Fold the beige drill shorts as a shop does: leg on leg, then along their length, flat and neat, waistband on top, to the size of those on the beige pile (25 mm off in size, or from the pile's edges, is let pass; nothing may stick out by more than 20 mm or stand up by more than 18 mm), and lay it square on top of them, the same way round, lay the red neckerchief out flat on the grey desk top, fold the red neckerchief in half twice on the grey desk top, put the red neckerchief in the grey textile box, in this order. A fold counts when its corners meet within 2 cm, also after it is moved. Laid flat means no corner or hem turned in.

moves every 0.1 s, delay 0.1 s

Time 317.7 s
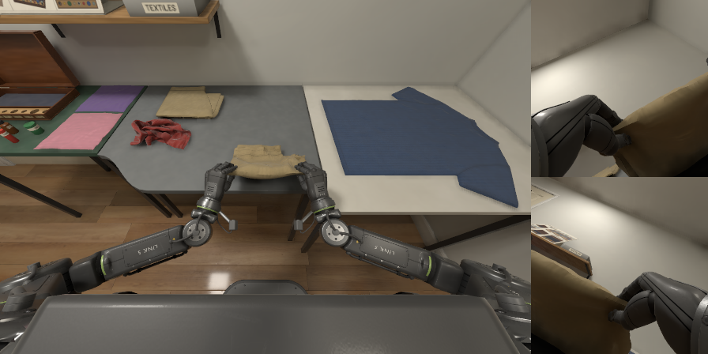C555 R528608333466539586500409542003t514530605i518546607m508546607r490537601l476540592e610603253 L478609334535539585500591458003t514471604i519455606m507456606r489459603l477460592e395603255 E500554

R500471515 L500471514
R500471514 L500471514
R500471514 L500471514
R500471513501500500500 L499471514501500500500
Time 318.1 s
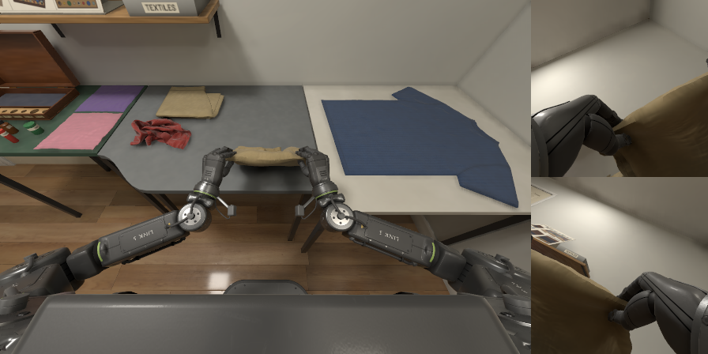C555 R528599339466539586500409542003t514530605i518546607m508546607r490537601l476540592e611601258 L478599339535539585500591458003t514471604i519455606m507456606r489459603l477460592e395601259 E500554

R500471513502500500500 L500471513502500500500
R500472513503500500500e500491515 L500471513503500500500e500491515
R500472513504500500500e500490515 L500472512504500500500e501491516
R501473512504500500500 L499473512504500500500
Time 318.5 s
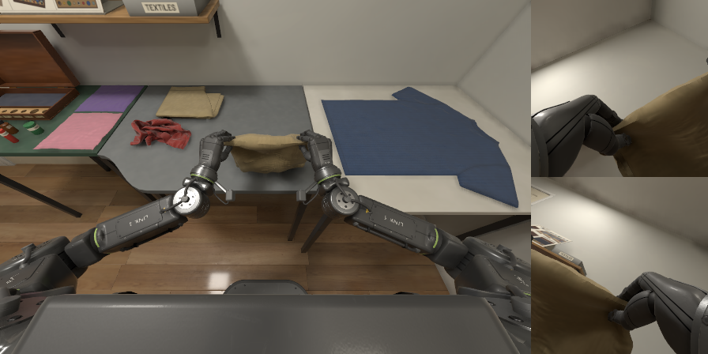C555 R528589344466538586500408540003t514530605i518546607m508546607r490537601l476540592e610598263 L478589344535538586500592460003t514471604i519455606m507456606r489459603l477460592e395599264 E500554

R501473512505500500500 L499473512505500500500
R500473512505500501500 L500473512506500500500
R500474512506500501500 L500474512506500500500
R500475511506500500500 L500475511506500500500
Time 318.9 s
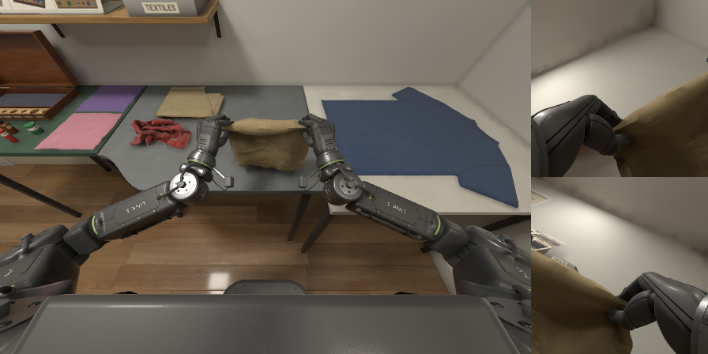C555 R528579349466533588500406535003t514530605i518546607m508546607r490537601l476540592e610596267 L478580349535533588500594465003t514471604i519455606m507456606r489459603l477460592e395596269 E500554

R500476510507500500500 L500476511506500500500
R500476510507500500500 L500476510507500499500
R500477510507500500500 L500477510507500499500e504496511
R500478510507500500500e497495511 L500479509507500500500
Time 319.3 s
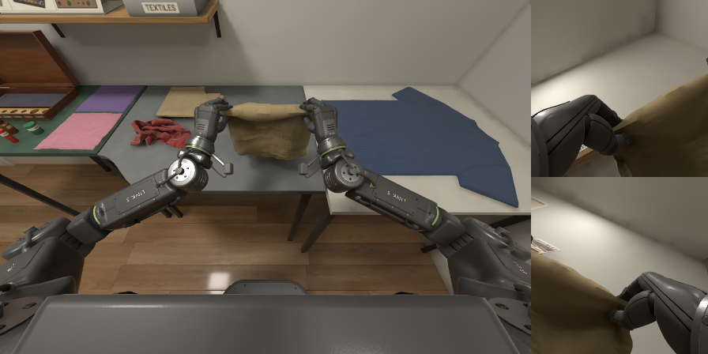C555 R528571353466527590500404528003t514530605i518546607m508546607r490537601l476540592e608595271 L478571354535527590500596471003t514471604i519455606m507456606r489459603l477460592e397595272 E500554

R500480509506500500500 L499480509506499500500
R500481508506500500500 L500481509506500500500
R500482507506500500500 L500482508506500500500
R500487505 L500487505
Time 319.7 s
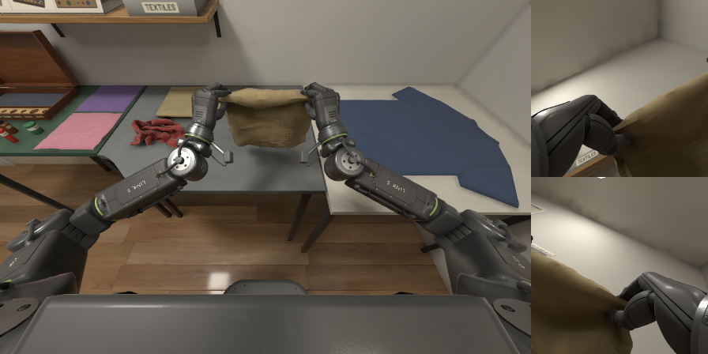C555 R528564357466520592500402521003t514530605i518546607m508546607r490537601l476540592e607593274 L478564358535520592500598479003t514471604i519455606m507456606r489459603l477460592e398593276 E500554

hold
hold
hold
hold
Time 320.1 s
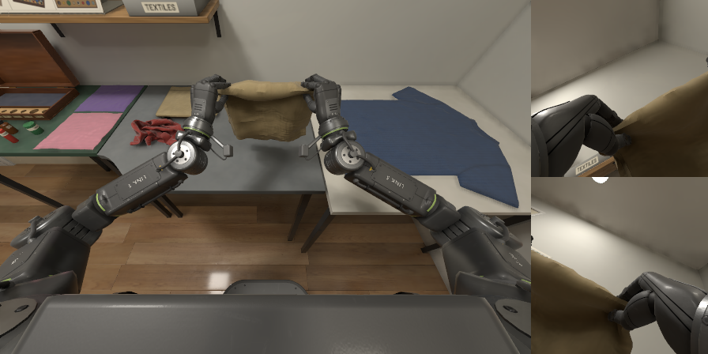C555 R528560359466517592500402518003t514530605i518546607m508546607r490537601l476540592e606593276 L478560359535517592500598482003t514471604i519455606m507456606r489459603l477460592e399593277 E500554

hold
hold
R500499498
hold
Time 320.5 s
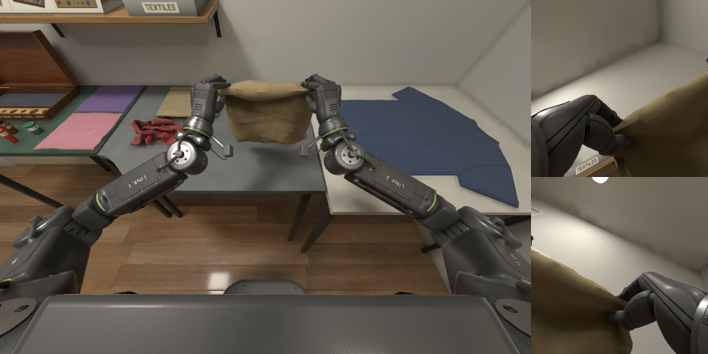C555 R528560359466517592500402518003t514530605i518546607m508546607r490537601l476540592e606593276 L478560359535517592500598482003t514471604i519455606m507456606r489459603l477460592e399593277 E500554

hold
hold
hold
hold
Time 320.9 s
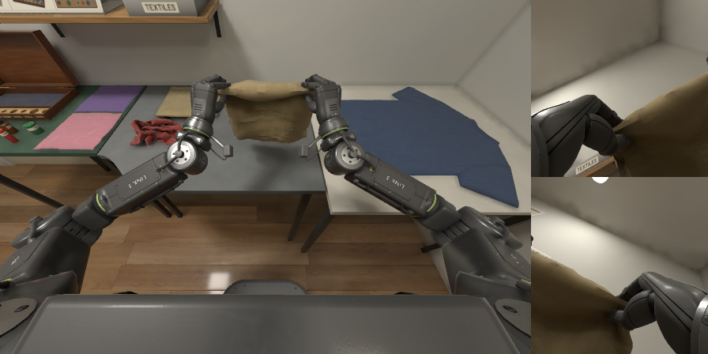C555 R528560358466517592500402518003t514530605i518546607m508546607r490537601l476540592e606593276 L478560359535517592500598482003t514471604i519455606m507456606r489459603l477460592e399593277 E500554

hold
hold
hold
hold
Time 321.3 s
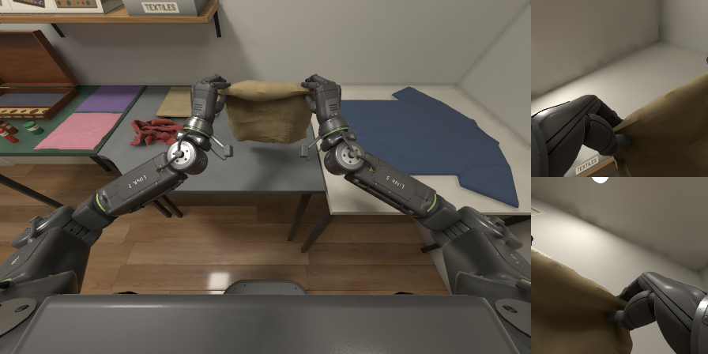C555 R528560358466517592500402518003t514530605i518546607m508546607r490537601l476540592e606593276 L478560359535517592500598482003t514471604i519455606m507456606r489459603l477460592e399593277 E500554

hold
hold
hold
hold
